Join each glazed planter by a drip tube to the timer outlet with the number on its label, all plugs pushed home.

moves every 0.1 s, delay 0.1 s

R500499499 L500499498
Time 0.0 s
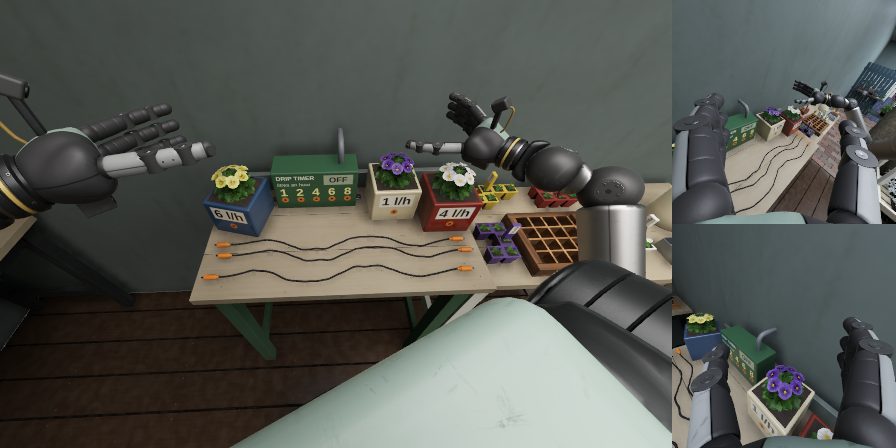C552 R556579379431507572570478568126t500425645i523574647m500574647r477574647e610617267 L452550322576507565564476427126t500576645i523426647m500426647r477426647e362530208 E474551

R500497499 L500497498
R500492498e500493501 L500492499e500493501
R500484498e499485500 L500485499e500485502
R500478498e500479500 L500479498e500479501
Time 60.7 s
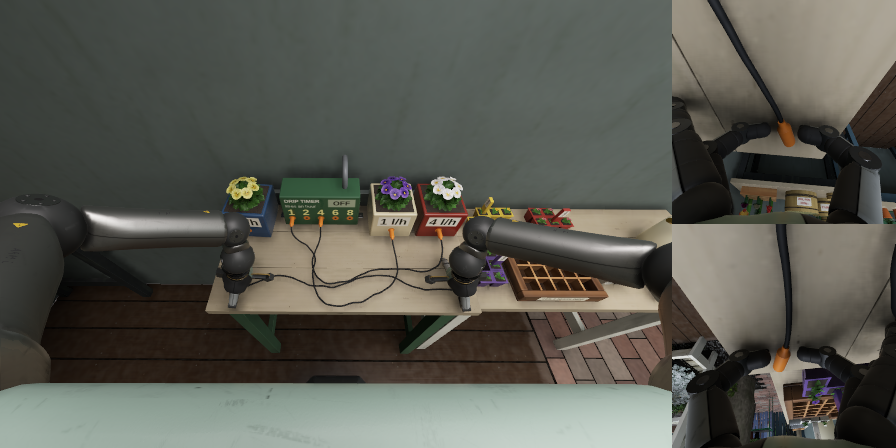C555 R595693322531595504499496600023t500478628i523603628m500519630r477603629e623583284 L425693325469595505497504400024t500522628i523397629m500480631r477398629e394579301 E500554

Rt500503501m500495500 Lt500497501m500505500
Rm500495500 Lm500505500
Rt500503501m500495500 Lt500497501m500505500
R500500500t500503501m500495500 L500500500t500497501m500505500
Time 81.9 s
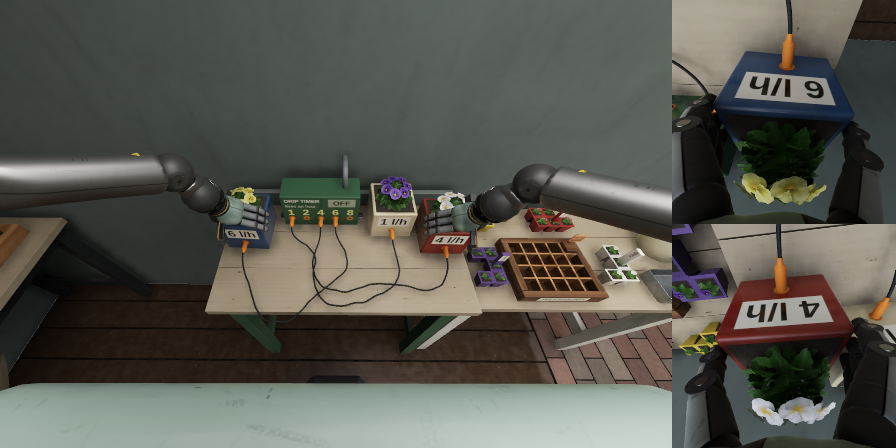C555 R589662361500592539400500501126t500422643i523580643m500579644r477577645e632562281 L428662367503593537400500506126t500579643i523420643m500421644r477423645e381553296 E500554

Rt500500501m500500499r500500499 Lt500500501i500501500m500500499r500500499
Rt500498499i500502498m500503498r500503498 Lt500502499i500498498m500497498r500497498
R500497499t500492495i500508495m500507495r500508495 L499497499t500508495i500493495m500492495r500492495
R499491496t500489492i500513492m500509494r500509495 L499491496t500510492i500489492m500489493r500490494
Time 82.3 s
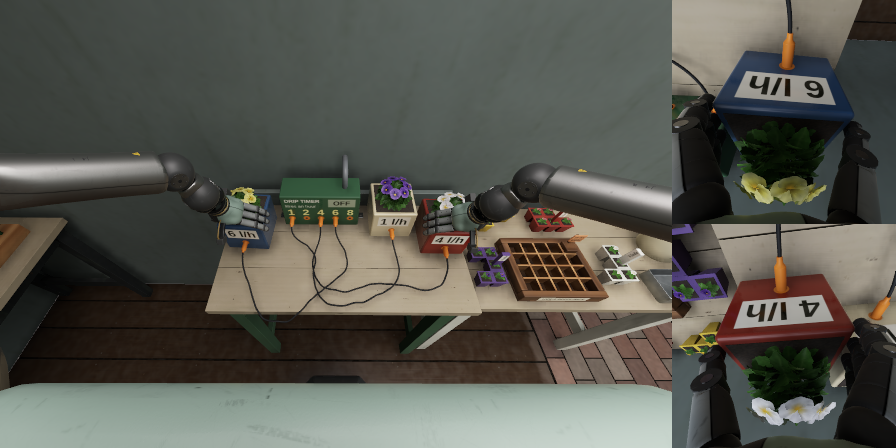C555 R589661362501592539400500501126t500420643i523581641m500581643r477579644e632562281 L428662367502593537400500506126t500581643i523419642m500420642r477421643e381553296 E500554

R499483492t500492494i500509494m500506496r500506496 L500483492t500507495i500492495m500492495r500494496
R499475489t500496497i500504498m500502499 L500474489i500497498m500497498
R500469485i500499501m500499501 L499469485t500501500i500501501m500501501
R501467479i500498502 L497467480501499499500t500499500i500503502
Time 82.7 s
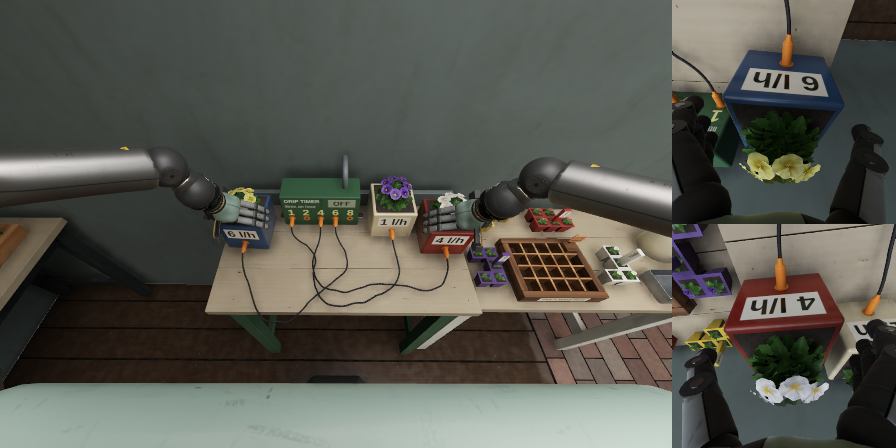C555 R589653358501592539400500501126t500412637i523591635m500587638r477586640e635558276 L428654364503593538400500506126t500588637i523410636m500411637r477414639e377549291 E500554

R503469473500500501500i500497502 L494470473i500503503m500502502e483486478
R507479464501500502500i500497502 L490479464500499498500e480492473
R511489457501500503500i500497502 L487489457500499497500e476499464
R513495452500500503500i500497502 L486494454501498497500
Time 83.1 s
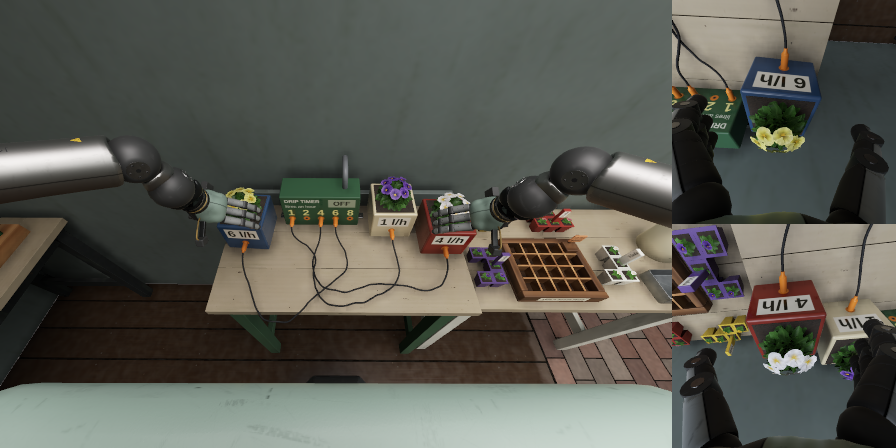C555 R592643345499592540400498501126t500412637i523588637m500586639r477586639e642555261 L425644351504592538400503505126t500587637i523413639m500413639r477414639e367546278 E500554

R513495453501500503500 L486496453501498497500
R513496455501500503500 L485497454501498497500
R513497457500500503500 L485498456
R510497465500500502500 L489498465500499498500
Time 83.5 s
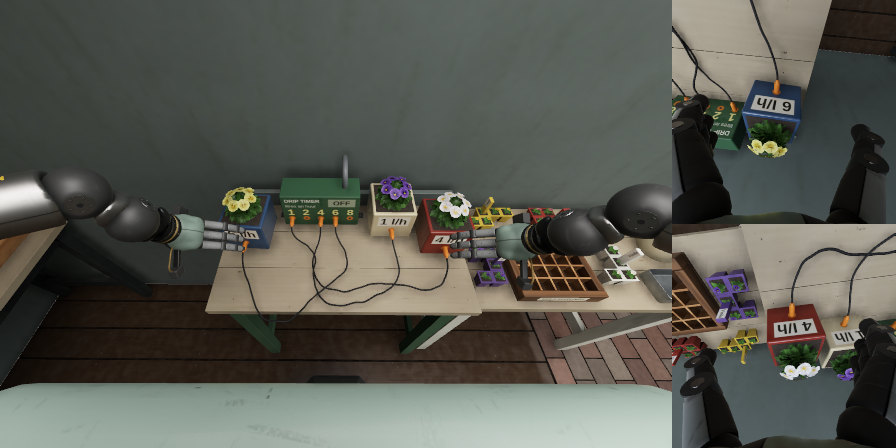C555 R597641326495591541400494501126t500412637i523586639m500586639r477586639e647554238 L419642332507591540400507502126t500587637i523414639m500414639r477414639e357550256 E500554

R507499475500500502500 L492498476
R504500488 L496500488
R501500496
L500500500
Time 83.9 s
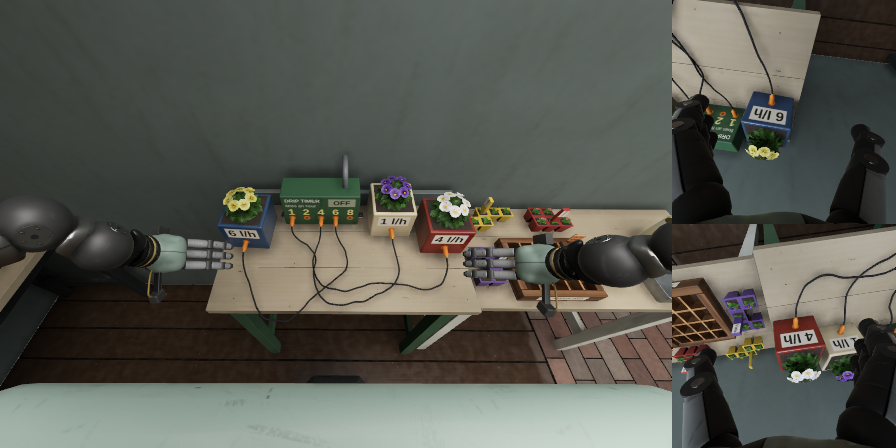C554 R600641317493591541400491501126t500412637i523586639m500586639r477586639e647553230 L416641324509591541400509501126t500587637i523414639m500414639r477414639e356553249 E500554

hold
hold
hold
hold
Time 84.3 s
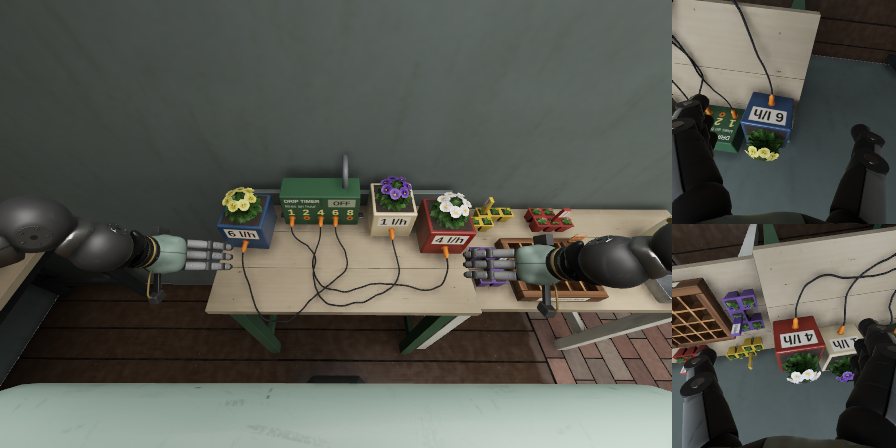C555 R600641317493591541400491501126t500412637i523586639m500586639r477586639e647553229 L416641323509591540400509501126t500587637i523414639m500414639r477414639e356553247 E500554

hold
hold
hold
hold
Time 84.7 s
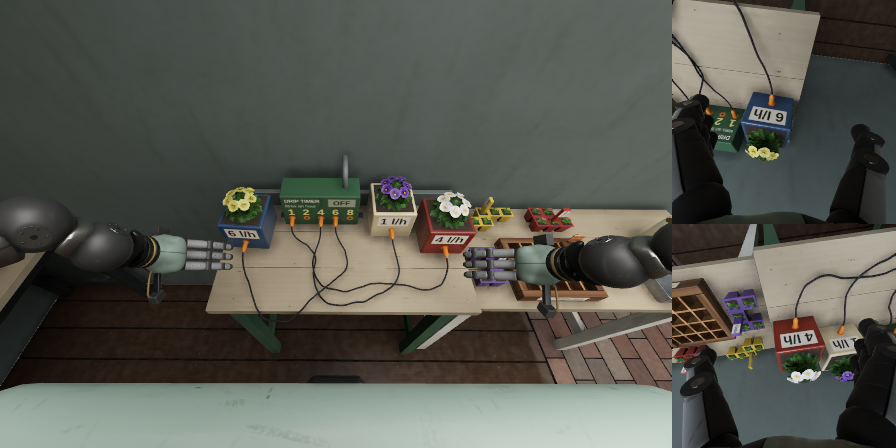C555 R600641317493591541400491501126t500412637i523586639m500586639r477586639e647553229 L416641323509591540400509501126t500587637i523414639m500414639r477414639e356553248 E500554

hold
hold
hold
hold
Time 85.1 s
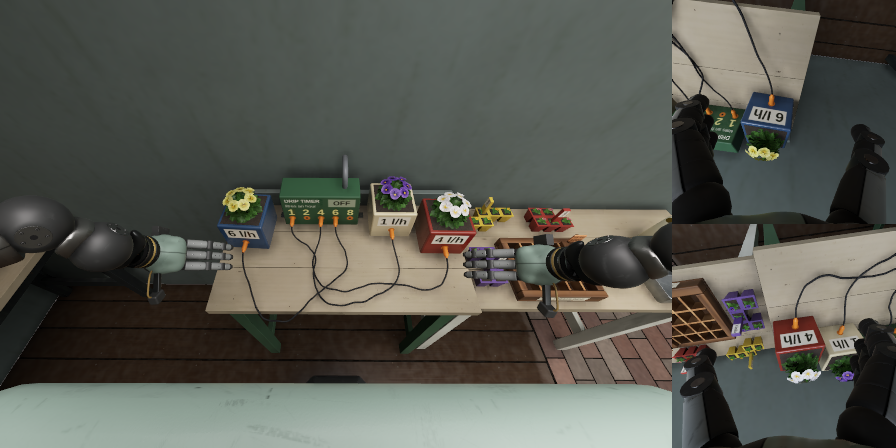C555 R600641317493591541400491501126t500412637i523586639m500586639r477586639e647553229 L416641323509591540400509501126t500587637i523414639m500414639r477414639e356553248 E500554

hold
hold
hold
hold
